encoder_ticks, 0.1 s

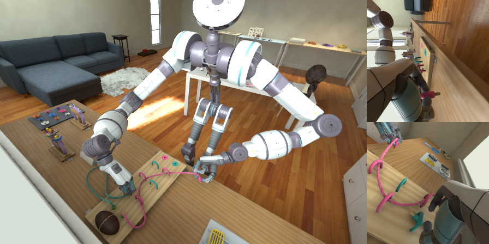R joints 68 23 -47 75 76 -74 -59, 775 -34 71, 6 1 -100, 1 100 1, 15, tips 25 33 133, 26 83 135, 9 54 93. L joints 10 66 -33 128 16 -14 -36, 507 221 56, 82 0 -57, -1 100 -1, 3, tips 24 -40 133, 27 -72 136, 9 -55 82. Torso joints 500. Base. Camera 1014 422 813, -69 -43 -59, -57 82 5
2817,2310,1509,2899,2915,1208,1372,15,25,33,133,26,83,135,9,54,93,2166,2803,1675,3508,2225,1889,1633,3,24,-40,133,27,-72,136,9,-55,82,500,0,0,2048

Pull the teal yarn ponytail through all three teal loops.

2809,2317,1508,2922,2901,1222,1376,13,24,35,133,26,80,135,9,54,92,2165,2802,1676,3508,2224,1888,1633,0,24,-44,132,27,-68,134,9,-55,82,500,0,0,2048
